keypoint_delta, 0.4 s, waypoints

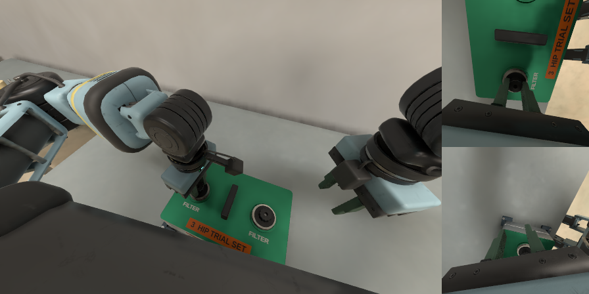R 222 288 107, 0 100 0, 10 0 -100, 40. L -57 346 155, 0 100 0, -50 0 -87, 25. Base. Camera 1289, 0 78 63, 100 0 0

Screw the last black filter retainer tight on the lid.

R500500500 L500500501503500533498500463 B500500500
